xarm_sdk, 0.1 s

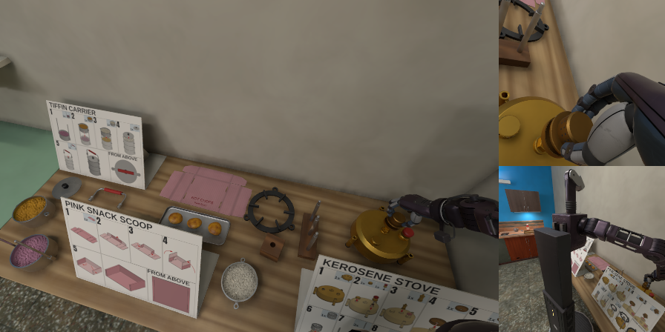R 394 -475 179, 0 0 -100, 90 43 0, 29, tips 12 17 104, 20 59 105, 5 60 105, -9 34 51, -18 33 46. Base. Camera 124 -11 817, 62 -5 -78, -8 -100 0
arm.set_servo_cartesian([394.1, -475.3, 179.0, -179.8, -0.2, 115.6])
arm.set_gripper_position(311)
arm.move_thumb(11.7, 17.2, 104.3)
arm.move_index(20.3, 58.9, 104.9)
arm.move_middle(5.4, 59.5, 104.6)
arm.move_ring(-8.6, 33.9, 51.0)
arm.move_little(-17.6, 33.3, 46.3)
base.move(0.0, 0.0, 0.0)

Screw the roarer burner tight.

arm.set_servo_cartesian([393.9, -474.6, 179.0, -179.9, -0.3, 91.6])
arm.set_gripper_position(156)
arm.move_thumb(13.8, 32.9, 101.2)
arm.move_index(19.1, 51.6, 103.3)
arm.move_middle(4.6, 54.2, 103.4)
arm.move_ring(-8.6, 33.9, 49.0)
arm.move_little(-17.6, 33.3, 44.3)
base.move(0.0, 0.1, 0.0)
